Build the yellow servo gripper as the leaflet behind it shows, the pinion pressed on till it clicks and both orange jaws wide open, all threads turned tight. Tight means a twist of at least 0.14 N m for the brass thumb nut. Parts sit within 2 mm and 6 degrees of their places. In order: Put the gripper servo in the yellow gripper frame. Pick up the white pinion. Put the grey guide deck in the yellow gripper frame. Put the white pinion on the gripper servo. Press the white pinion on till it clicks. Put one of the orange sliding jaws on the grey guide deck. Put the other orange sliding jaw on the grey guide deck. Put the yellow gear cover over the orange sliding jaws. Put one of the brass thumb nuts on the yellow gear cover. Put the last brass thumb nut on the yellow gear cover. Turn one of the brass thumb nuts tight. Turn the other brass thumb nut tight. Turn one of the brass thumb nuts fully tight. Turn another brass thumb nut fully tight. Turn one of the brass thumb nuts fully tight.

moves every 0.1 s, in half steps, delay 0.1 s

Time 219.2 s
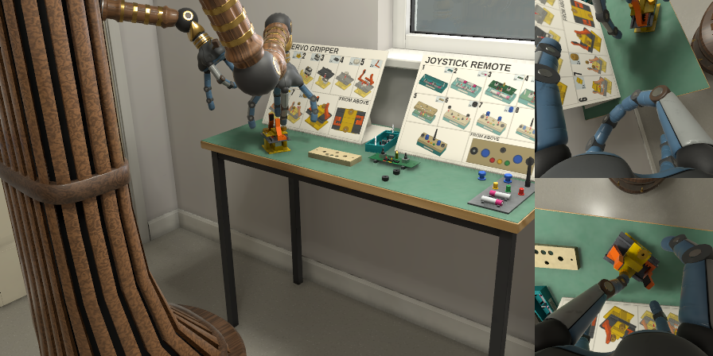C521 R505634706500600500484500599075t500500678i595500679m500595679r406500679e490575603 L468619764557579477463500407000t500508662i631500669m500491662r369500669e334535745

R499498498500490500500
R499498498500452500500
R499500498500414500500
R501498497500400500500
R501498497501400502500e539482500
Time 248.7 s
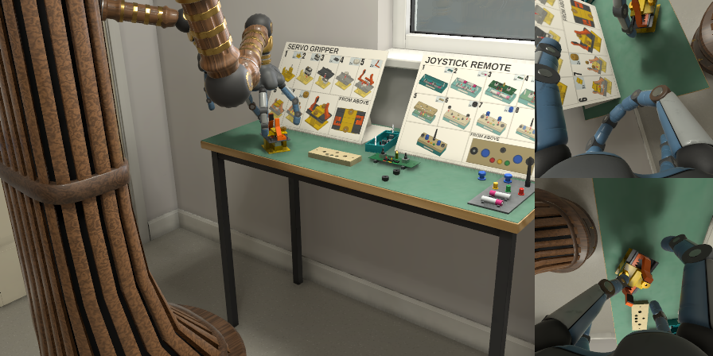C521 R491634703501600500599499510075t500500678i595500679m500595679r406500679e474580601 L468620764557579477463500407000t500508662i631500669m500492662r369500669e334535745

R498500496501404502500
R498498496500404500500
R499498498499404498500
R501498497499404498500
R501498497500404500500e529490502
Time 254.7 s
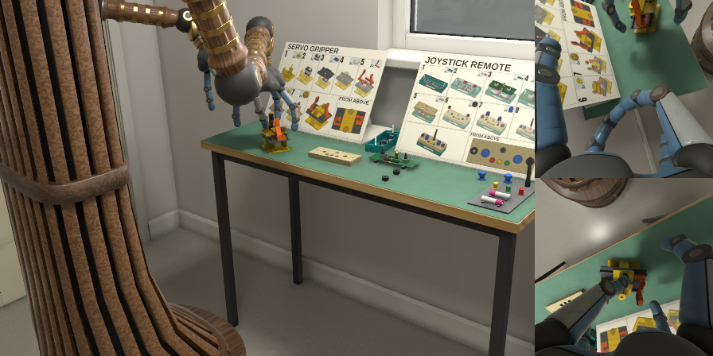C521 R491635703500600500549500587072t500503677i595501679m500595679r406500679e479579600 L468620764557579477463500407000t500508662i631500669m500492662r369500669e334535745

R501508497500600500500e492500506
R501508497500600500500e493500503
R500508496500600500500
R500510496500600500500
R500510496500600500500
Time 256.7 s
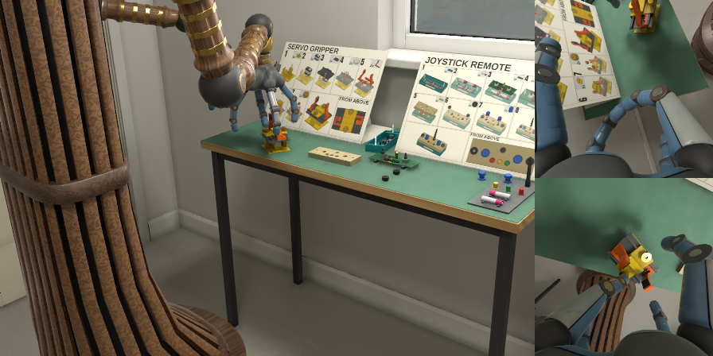C521 R491634703500600500544500410075t500500678i595501679m500595679r406500679e470580602 L468619764557579477463500407000t500508662i631500669m500492662r369500669e334535745

R503498497502406499500
R499498498502406499500
R499498498500406500500
R499498498500404500500
R501498497500402500500
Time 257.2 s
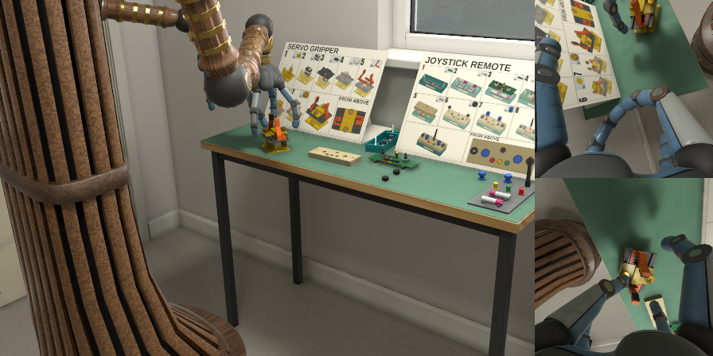C521 R491634703500600500598500481075t500500678i595501679m500595679r406500679e473580601 L468619764557579477463500407000t500508662i631500669m500492662r369500669e334535745

R501498497500402500500
R501500497500404500500e525494502
R499500498500404500500
R501498497500404500500
R499498498500402500500
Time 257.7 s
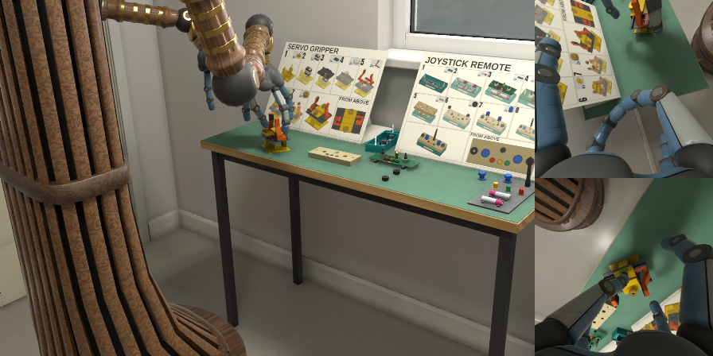C521 R491634703500600500572500569075t500500678i595501679m500595679r406500679e478579600 L468620764557579477463500407000t500508662i631500669m500492662r369500669e334535745

R501498497500402500500
R500498496500404500500
R500498496500404500500e529490502
R499500498500404500500
R501504497500420500500
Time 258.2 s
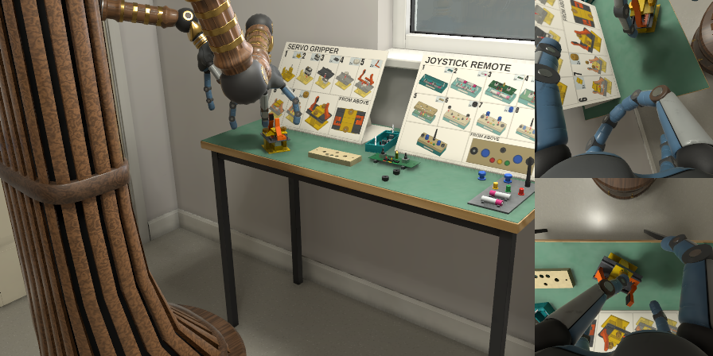C521 R491634703500600501485499599075t500500678i595501679m500595679r406500679e483578599 L468619764557579477463500407000t500508662i631500669m500492662r369500669e334535745

R498514496500458500500
R499516498500504500500
R499512498500554500500
R499510498500588500500
R499510498500600500500
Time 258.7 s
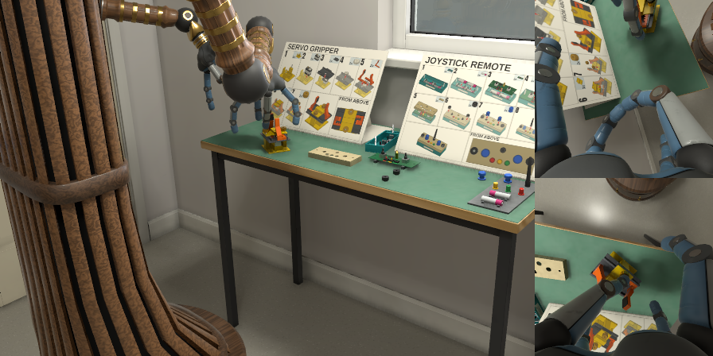C521 R491635703500600500484500599073t500502677i595501679m500595679r406500679e484578599 L468619764557579477463500407000t500508662i631500669m500492662r369500669e334535745

R500510500501600502500
R500510500501600502500
R499510498500600500500
R498510496500600500500e488504503
R498510496500600500500
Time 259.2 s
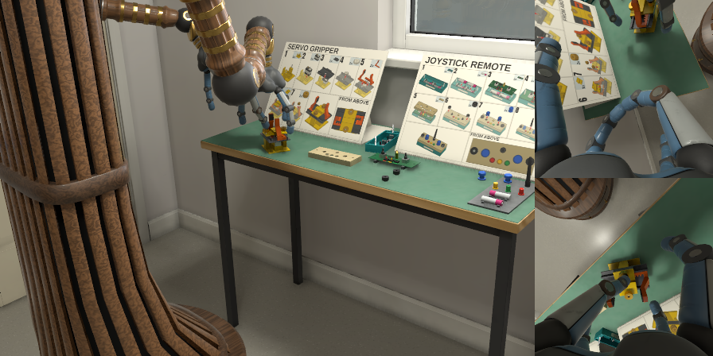C521 R491636703500600500572500570072t500503677i595501679m500595679r406500679e478579600 L468620764557579477463500407000t500508662i631500669m500492662r369500669e334535745

R501508497502600499500
R501508497502600499500
R499508498500600500500
R498508496500600500500
R500508496500598500500
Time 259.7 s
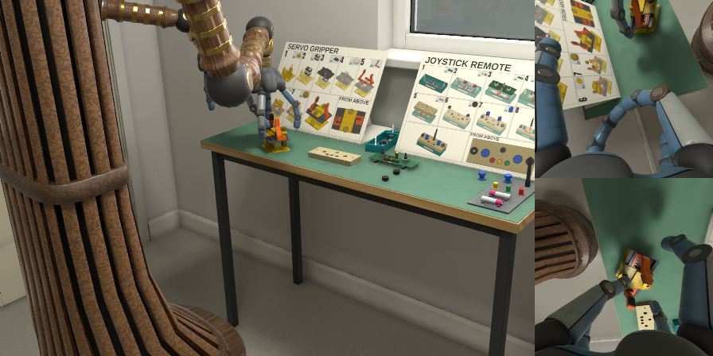C521 R491636703500600500598500482070t500505676i595501679m500595679r406500679e474580601 L468620764557579477463500407000t500508662i631500669m500492662r369500669e334535745

R500508496500598500500
R499508494500596500500 Lt500499499
R499506494500596500500
R499506494500596500500
R498500495500574500500
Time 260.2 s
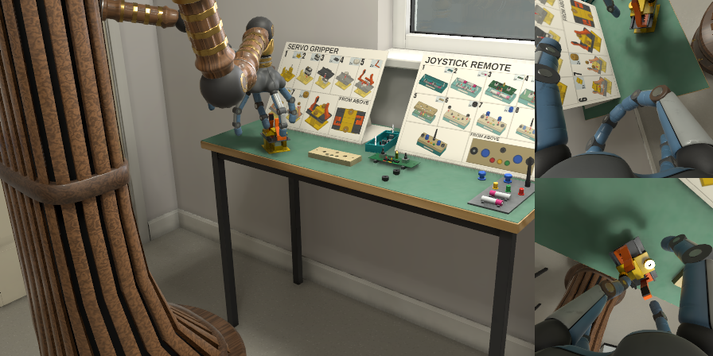C521 R492636703500600500544500410070t500505676i595501679m500595679r406500679e471580602 L468620764557579477463500407000t500508662i631500669m500492662r369500669e334535745

R498490495500534500500
R498486496
R500490496
hold
hold
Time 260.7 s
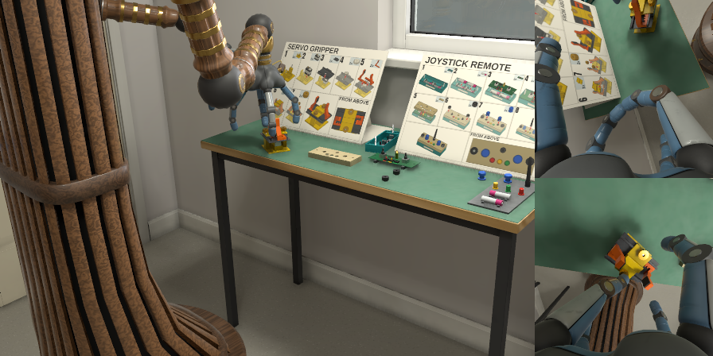C521 R491634703500600500522500402075t500500678i595501679m500595679r406500679e469581602 L468619764557579477463500407000t500508662i631500669m500492662r369500669e334535745

R499498498
hold
hold
R499498498
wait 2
R501500497500460500500e514496502
R501500497500418500500
R501500497501404502500
R499500498501406502500
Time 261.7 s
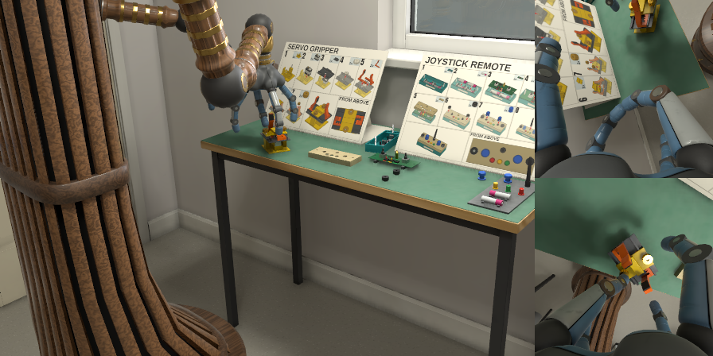C521 R491634703500600500551500414075t500500678i595501679m500595679r406500679e471580602 L468619764557579477463500407000t500508662i631500669m500492662r369500669e334535745

R501498497500406500500
R501498497500404500500
R499498498500404500500
R501498497502404499500
R501498497500402500500e522496501
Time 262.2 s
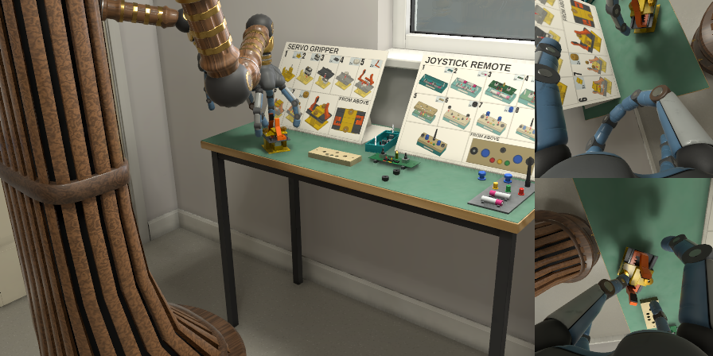C521 R491634703500600500599500490075t500500678i595501679m500595679r406500679e474580601 L468620764557579477463500407000t500508662i631500669m500492662r369500669e334535745

R499498498500402500500
R501498497500404500500
R499498498500404500500
R499498498500404500500
R500500496500402500500e528490503
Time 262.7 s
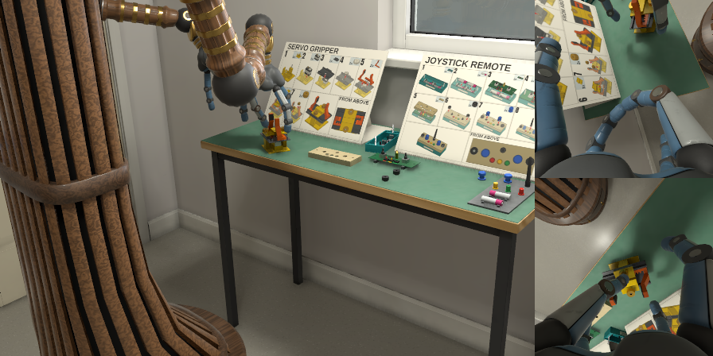C521 R491634703500600500566500575075t500500678i595501679m500595679r406500679e478579600 L468620764557579477463500407000t500508662i631500669m500492662r369500669e334535745

R500500496500402500500
R501498497500404500500
R499498498500404500500
R501502497500420500500
R498516496498458501500
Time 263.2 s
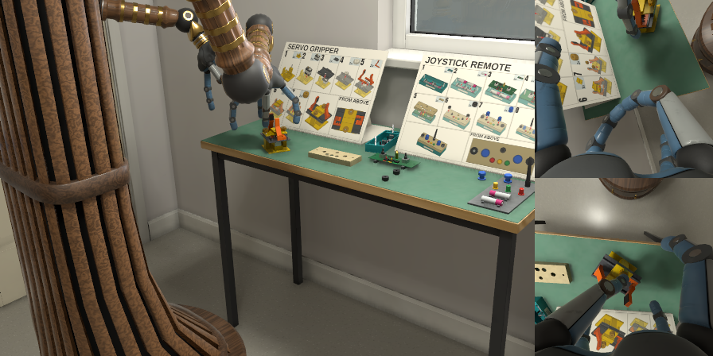C521 R491634703500600501476500597075t500500678i595501679m500595679r406500679e484578599 L468620764557579477463500407000t500508662i631500669m500492662r369500669e334535745

R499520498500504500500
R499514498500554500500
R500514500500588500500
R500514500501600502500e482506504
R500514500502602499500e483506501
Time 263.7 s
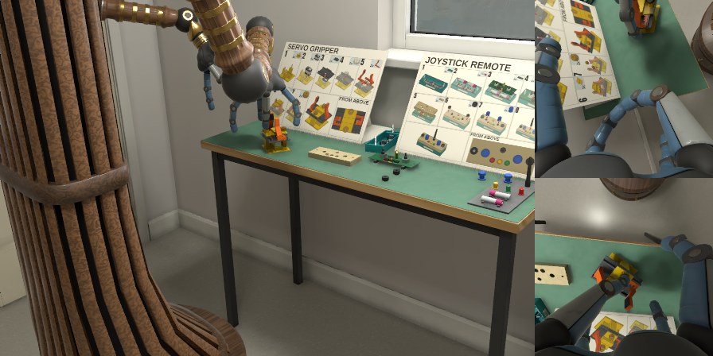C521 R491635703500600500494500600073t500502677i595501679m500595679r406500679e483578600 L468619764557579477463500407000t500508662i631500669m500492662r369500669e334535745

R500512500500600500500
R500514500500600500500
R501514497502600499500
R501514497502600499500
R502512499500600500500
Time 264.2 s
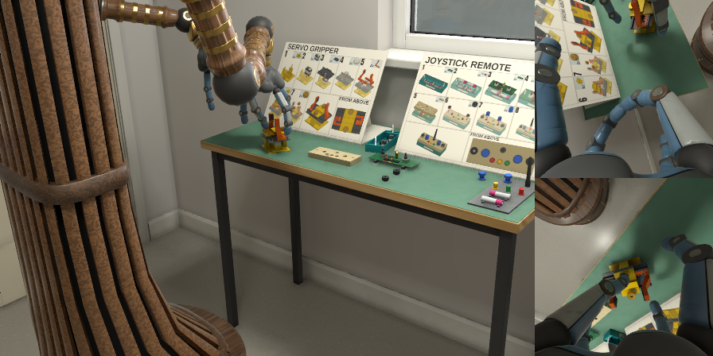C521 R491635703500600500578500562073t500502677i595501679m500595679r406500679e478579600 L468620764557579477463500407000t500508662i631500669m500492662r369500669e334535745

R502512499500600500500
R501512497502600499500
R503512497502600499500
R503512497500600500500
R503512497500598500500
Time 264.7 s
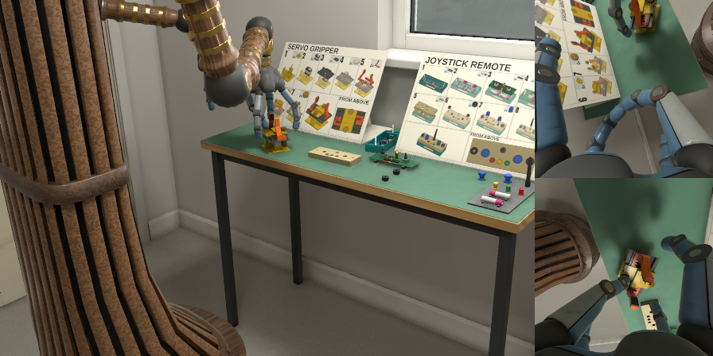C521 R491636703499600500596501472072t500503677i595501679m500595679r406500679e473580601 L468620764557579477463500407000t500508662i631500669m500492662r369500669e334535745

R503512497499596498500
R504512494499596498500e496500502
R504510494500596500500
R503504492500574500500
R501490493500534500500
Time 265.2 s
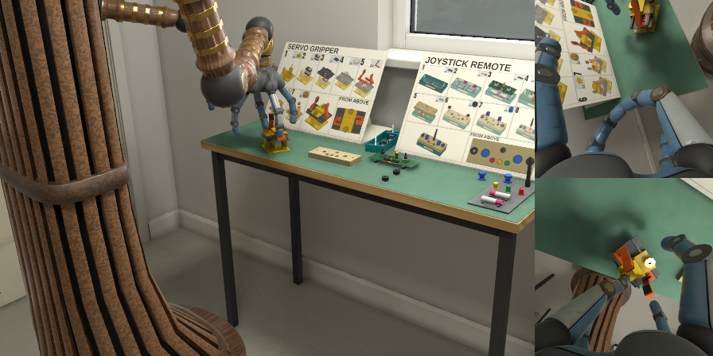C521 R491636704500600501536501407071t500504677i595501679m500595679r406500679e471580602 L468620764557579477463500407000t500508662i631500669m500492662r369500669e334535745

R499486494
R500490496499502498500
hold
hold
hold
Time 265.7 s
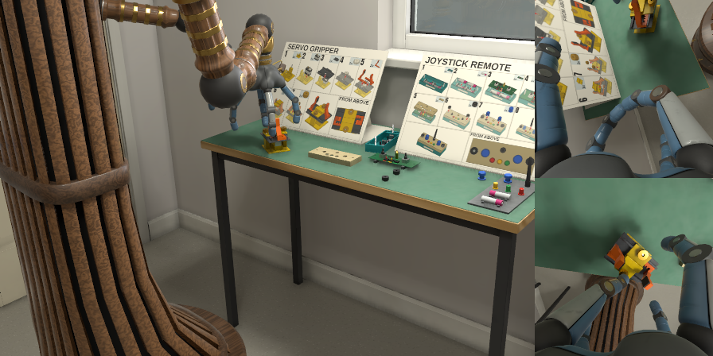C521 R491634703500600500521500402075t500500678i595501679m500595679r406500679e470580602 L468619764557579477463500407000t500508662i631500669m500492662r369500669e334535745

R499500498501458502500
R499500498501416502500
R499500498500404500500
R499498498500406500500
R501498497500406500500
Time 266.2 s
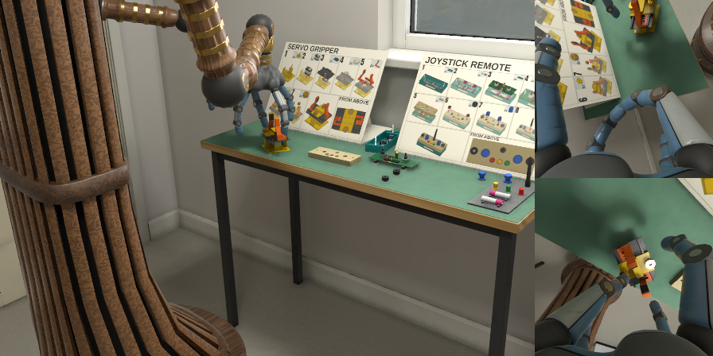C521 R491634703500600500566500425075t500500678i595501679m500595679r406500679e472580601 L468619764557579477463500407000t500508662i631500669m500492662r369500669e334535745

R501498497500404500500
R499498498500404500500
R501498497500404500500e522496501
R501500497500402500500
R501500497501404502500 Lt500498499
